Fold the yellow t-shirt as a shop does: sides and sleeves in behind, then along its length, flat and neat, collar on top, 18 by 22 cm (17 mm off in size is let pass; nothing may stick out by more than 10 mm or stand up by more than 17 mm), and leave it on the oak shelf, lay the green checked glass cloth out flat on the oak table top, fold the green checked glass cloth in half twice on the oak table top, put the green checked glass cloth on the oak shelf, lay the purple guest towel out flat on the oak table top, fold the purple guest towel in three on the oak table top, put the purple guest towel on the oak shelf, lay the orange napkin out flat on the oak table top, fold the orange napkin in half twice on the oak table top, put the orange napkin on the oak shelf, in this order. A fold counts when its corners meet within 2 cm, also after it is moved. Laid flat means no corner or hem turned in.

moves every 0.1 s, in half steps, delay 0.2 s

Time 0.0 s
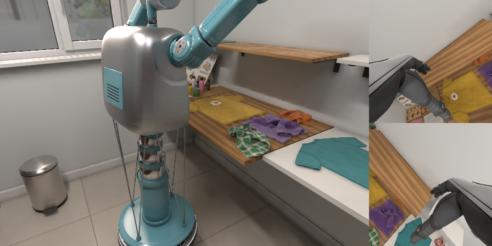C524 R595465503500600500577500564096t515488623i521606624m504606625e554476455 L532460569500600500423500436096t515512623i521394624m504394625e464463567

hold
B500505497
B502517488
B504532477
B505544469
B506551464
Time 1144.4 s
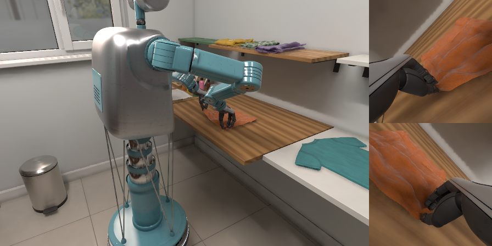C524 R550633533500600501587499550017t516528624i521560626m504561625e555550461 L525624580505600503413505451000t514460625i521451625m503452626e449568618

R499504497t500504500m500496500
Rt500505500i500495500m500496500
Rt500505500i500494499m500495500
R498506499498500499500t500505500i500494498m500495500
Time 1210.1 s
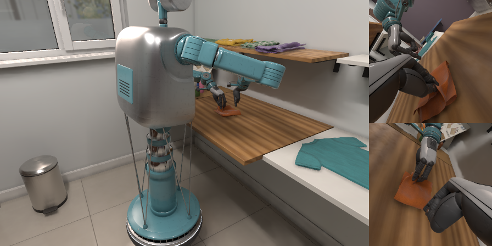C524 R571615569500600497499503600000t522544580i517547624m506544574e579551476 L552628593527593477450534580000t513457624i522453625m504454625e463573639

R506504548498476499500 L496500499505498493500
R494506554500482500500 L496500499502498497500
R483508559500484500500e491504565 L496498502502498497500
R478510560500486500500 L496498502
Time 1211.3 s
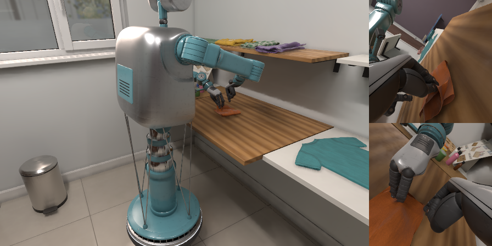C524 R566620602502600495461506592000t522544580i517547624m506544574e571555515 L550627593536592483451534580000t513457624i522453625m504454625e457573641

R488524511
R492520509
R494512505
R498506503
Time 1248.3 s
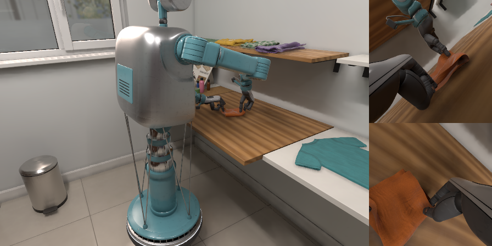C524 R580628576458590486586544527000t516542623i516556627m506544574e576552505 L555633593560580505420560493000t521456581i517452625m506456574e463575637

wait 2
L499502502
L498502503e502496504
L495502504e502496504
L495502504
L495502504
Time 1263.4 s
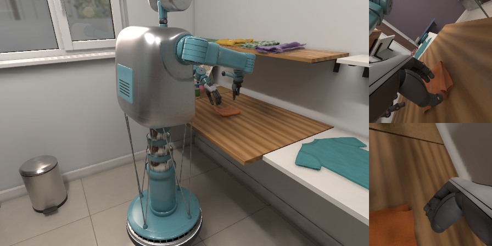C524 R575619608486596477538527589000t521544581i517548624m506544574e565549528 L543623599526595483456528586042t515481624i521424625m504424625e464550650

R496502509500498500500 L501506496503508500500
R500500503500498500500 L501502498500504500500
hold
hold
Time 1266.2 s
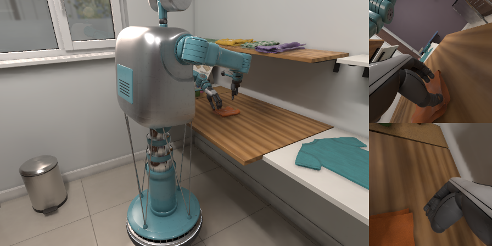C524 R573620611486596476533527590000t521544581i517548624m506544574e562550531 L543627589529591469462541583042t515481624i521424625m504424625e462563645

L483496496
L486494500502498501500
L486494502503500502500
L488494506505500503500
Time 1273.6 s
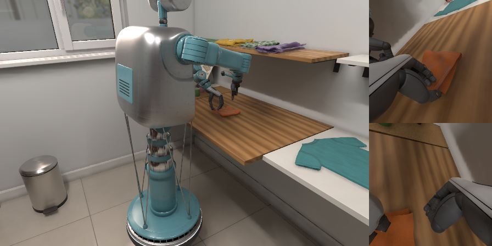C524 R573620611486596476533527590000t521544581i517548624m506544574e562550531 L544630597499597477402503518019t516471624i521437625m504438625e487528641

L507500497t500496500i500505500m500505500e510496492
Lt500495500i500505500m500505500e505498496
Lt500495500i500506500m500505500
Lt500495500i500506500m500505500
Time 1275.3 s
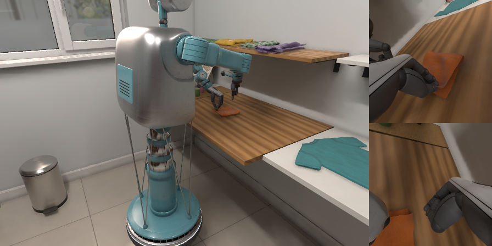C524 R573620611486596476533527590000t521544581i517548624m506544574e562550531 L546630597499597477402503518000t514457623i522451625m505457622e488528639

hold
hold
hold
hold
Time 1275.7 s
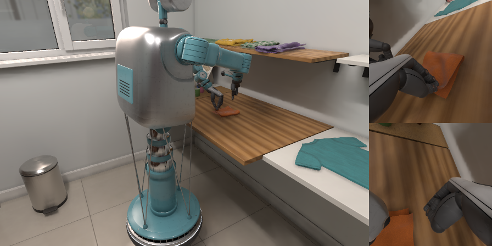C524 R573620611486596476533527590000t521544581i517548624m506544574e562550531 L546630596499597477402503518000t513457623i522451625m505457622e488527639

L500496497
L500492497503504500500t507464480
L500488497504506498500
L500484497504508498500
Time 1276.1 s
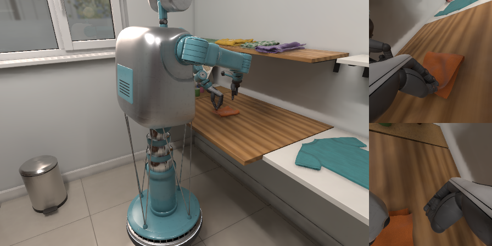C524 R573620611486596476533527590000t521544581i517548624m506544574e562550531 L546630596499597478402503518000t513457624i522451625m505458622e488527639

L501480498506510499500e497482500
L502480497506510499500
L502480497506510499500
L500484497504510498500
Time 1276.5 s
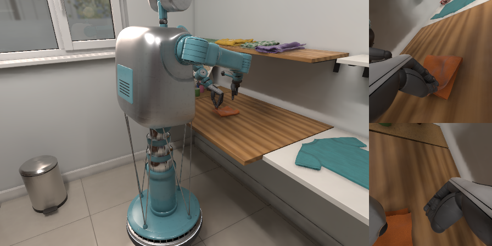C524 R573620611486596476533527590000t521544581i517548624m506544574e562550531 L546626596499598481403504525000t513457624i522451625m505458622e489524639

L500486497504508498500
L501490498
L501494498500502500500
L500498500500502500500
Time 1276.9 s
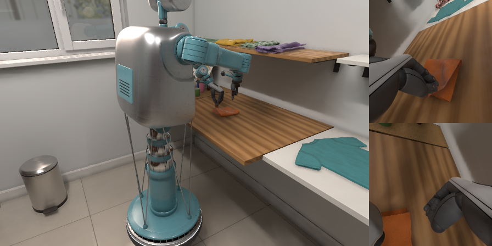C524 R573620611486596476533528590000t521544581i517548624m506544574e562550531 L546623595500599485405504531000t513457624i522451625m505457622e489520638

hold
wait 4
L498500499
hold
hold
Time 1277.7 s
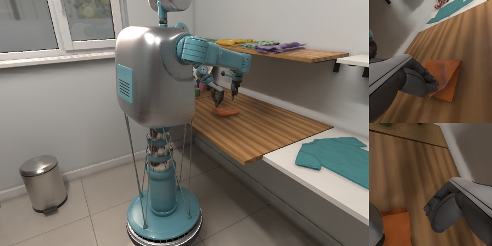C524 R573620611486596476533527590000t521544581i517548624m506544574e562550531 L546622595500599485405504532000t513457624i522451625m505458622e489520638

hold
L501498498500502500500
L501496498501504498500
L502492494504506498500
L501488491507510497500
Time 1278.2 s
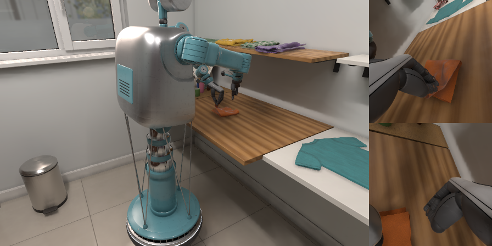C524 R573620611486596476533527590000t521544581i517548624m506544574e562550531 L546622595500599485405505532000t513457624i522451625m505458622e489519638

L504484488507514497500
L502482487507516497500e501484496
L504482488507514497500
L502486490505512496500
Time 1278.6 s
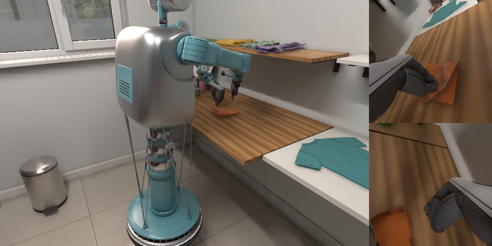C524 R573620611486596476533527590000t521544581i517548624m506544574e562550531 L546620593501599489409505540000t513457624i522451625m505457622e490517636

L500492493504510498500
L501494496
R500500500 L501496498501502498500
hold
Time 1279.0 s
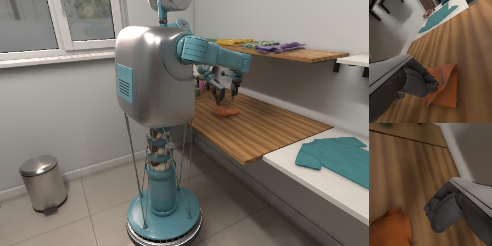C524 R573620611486596476533528590000t521544581i517548624m506544574e562549531 L547617591502600493412505548000t513457624i522451625m505457622e490514635

hold
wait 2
L500500497502502501500
L501498496503504500500
L502494490505508496500
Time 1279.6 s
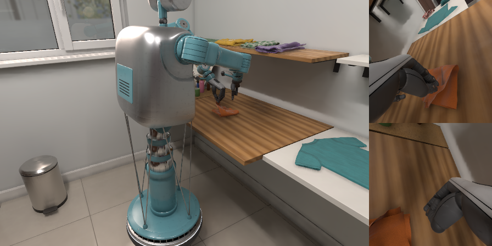C524 R573620611486596476533527590000t521544581i517548624m506544574e562549531 L547617591502600493412506548000t513457624i522451625m505457622e490514635

L501492484508514496500
L500490478509518494500
L500488476510518492500
L502488477512518494500
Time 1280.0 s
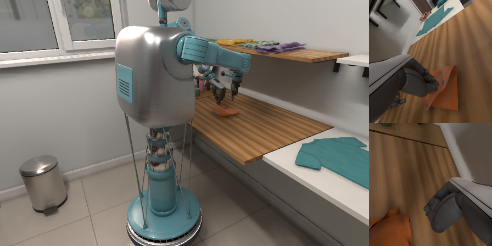C524 R573620611486596476533528590000t521544581i517548624m506544574e562549531 L547616589504600496416505553000t514457624i522451625m505457622e492512633

L503488475512518494500e513486478
L502488472511518495500
L502490472509518494500
L503492471508518496500
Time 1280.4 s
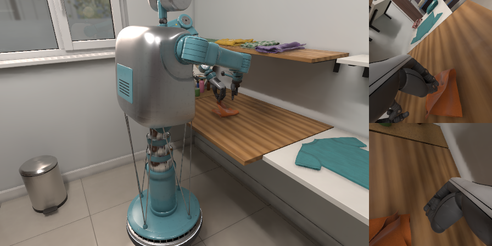C524 R573620611486596476533527590000t521544581i517548624m506544574e562550531 L548613584509600504424504565000t514457624i522451625m505457623e495508628

L504492466507516497500
L504492466507516497500
L506492467507516497500
L506492470505514496500
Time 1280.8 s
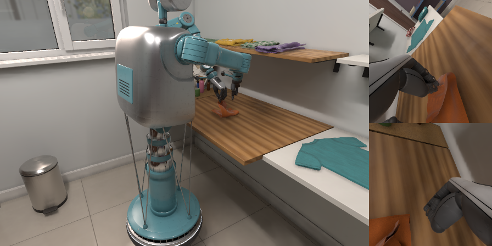C524 R573620611486596476533528590000t521544581i517548624m506544574e562550531 L549611578513599508433503574000t514457624i522451625m505457623e498505622

L504494473505512496500
L503496482504510498500
L502498490
hold
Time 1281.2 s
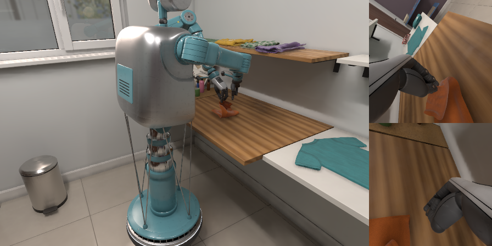C524 R573620611486596476533528590000t521544581i517548624m506544574e562550531 L550609572516598511441501581000t514457624i522451625m505457623e501503616

hold
hold
hold
hold
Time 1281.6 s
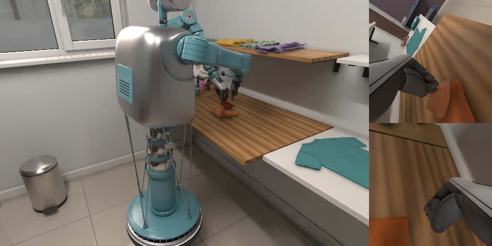C524 R573620611486596476533527590000t521544581i517548624m506544574e562550531 L550609570517598512443500582000t514457624i522451625m505457623e501503615

L502500501
hold
hold
hold
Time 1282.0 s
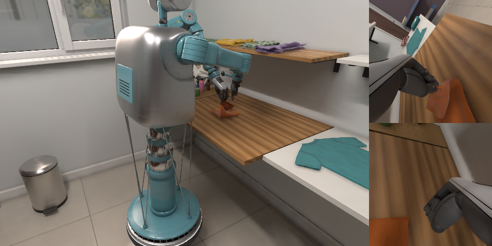C524 R573620611486596476533527590000t521544581i517548624m506544574e562550531 L550609571517598512443500582000t514457624i522451625m505457623e501503615

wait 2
L501502496502502501500
L503502492
L505502486502504501500
L505504479502504504500
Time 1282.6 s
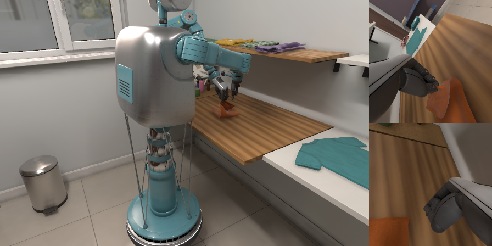C524 R573620611486596476533527590000t521544581i517548624m506544574e562550531 L550609570517598512443500582000t514457624i522451625m505457623e502503615

L508508471504506505500
L512508469504506505500
L510508468504506505500
L509508470504506505500
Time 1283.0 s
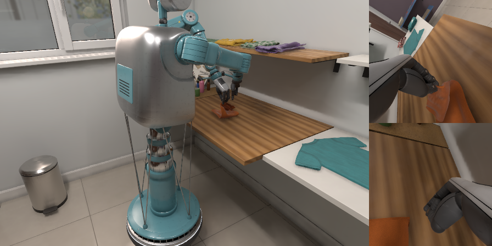C524 R573620611486596476533528590000t521544581i517548624m506544574e562550531 L551610566515598513445497584000t514457624i522451625m505457623e504503610

L509510470505506506500
L509512470505506506500
L509514470505504506500
L508518471505502506500
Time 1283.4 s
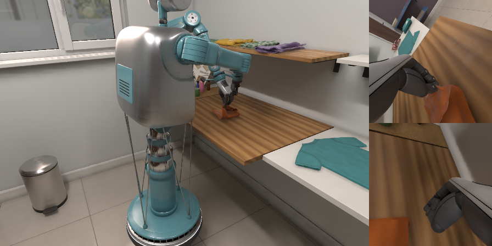C524 R573620611486596476533528590000t521544581i517548624m506544574e562550531 L553612560511598516449492586000t514457624i522451625m505457623e507504602

L507518473504504505500
L507518473504504505500e511518471
L506518475505502506500e510520475
Re502504497 L508518479507502505500e508534503
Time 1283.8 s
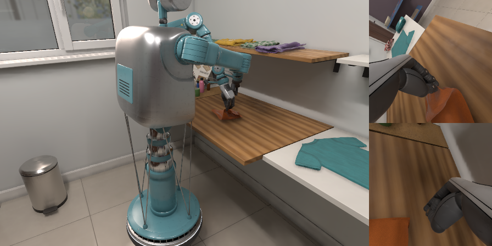C524 R573620611486596476533527590000t521544581i517548624m506544574e562550531 L555616554507598519452487587000t514457624i522451625m505457623e510507593

L509518480505502503500e507540515
L512520479507500505500e509548508
L508524474505500506500e509552501
L507524476505502506500e507552500
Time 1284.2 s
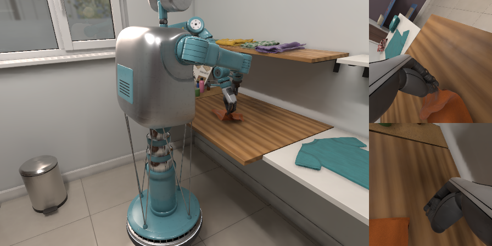C524 R573620611486596476533527590000t521544581i517548624m506544574e562550531 L556619549504597523454482587000t514457624i522451625m505457623e512513592

Re502492501 L508524479505502506500e506552499
L507522480507502505500e502550497
L504516483505500503500e501542498
L502510490e500528500
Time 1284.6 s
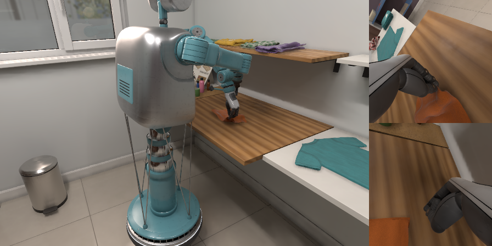C524 R573620611486596476533528590000t521544581i517548624m506544574e563549531 L558625544499596527456476586000t514457624i522451625m505457623e513525592

L501506496
hold
hold
hold
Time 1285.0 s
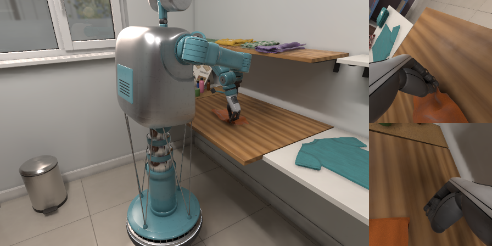C524 R573620611486596476533527590000t521544581i517548624m506544574e562549531 L559627542497596529456473586000t514457624i522451625m505457623e513531592

L501500498502502501500
Le499514504
L502504497500502503500
L502506497
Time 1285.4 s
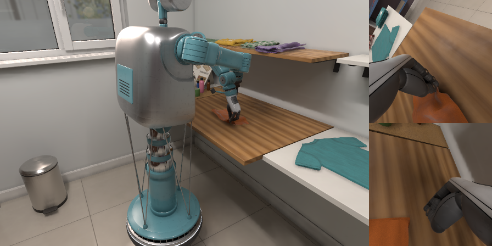C524 R573620611486596476533527590000t521544581i517548624m506544574e562549531 L558627541497596529457472586000t514457624i522451625m505457623e513531592

L502508494500502503500e498522499
L501508491502502504500e498528496
L500508493502502504500e498526496
L502506494502502504500e499522494
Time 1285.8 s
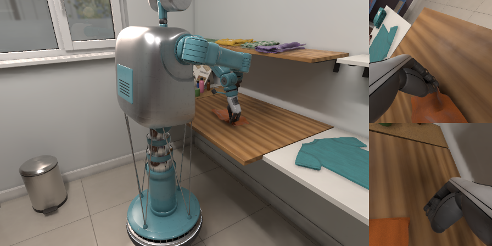C524 R573620611486596476533527590000t521544581i517548624m506544574e562549531 L559629540495595530458471586000t514457624i522451625m505457623e513536592

L502506497e498518496
Le497512500
hold
hold
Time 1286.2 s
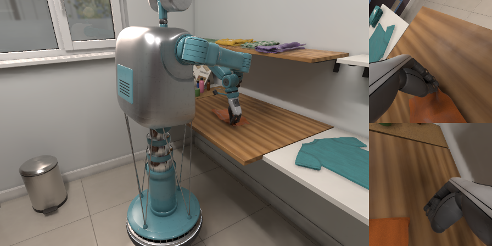C524 R573620611486596476533527590000t521544581i517548624m506544574e563549531 L559630539493595531460469586000t514457624i522451625m505457623e513541592

L500500500
hold
Lt506466481i496526486
L501500498t505477488i497516492m500500498
L502500494t502499498i500496500m499490502e498510499
L503500492t501515501i499487500m499478503e498516499
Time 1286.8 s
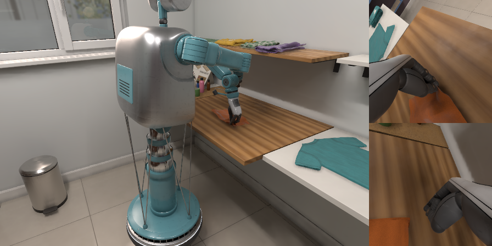C524 R573620611486596476533527590000t521544581i517548624m506544574e562549531 L559630539494595531460469586000t513457624i522451625m505457622e512541592

L503500495t501518501i500482500m500482503e497514500
L502500497t501519502i498484499m500486502e498512499
L502500494t501508501i499491500m500492501e497512498
L502500494t500501500i499498500m500495500e498512496
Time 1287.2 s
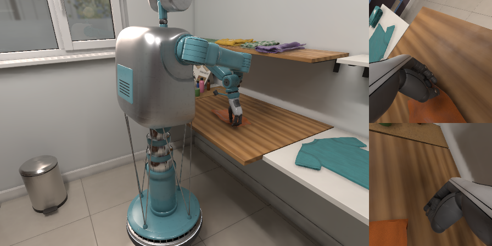C524 R573620611486596476533528590000t521544581i517548624m506544574e563549531 L560630538494595531460469586016t515470624i522437625m504439625e512544591

L503500495i500502500m500498500e498510496
Lt500498500e498512499
L500500497t500499500
L501500498
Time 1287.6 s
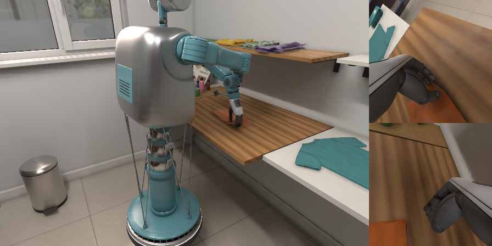C524 R573620611486596476533527590000t521544581i517548624m506544574e562549531 L560630537494595531460469586025t515474624i521433625m504434625e511546591

hold
hold
hold
L500500500497500500500
L501502498493500500500e494516513
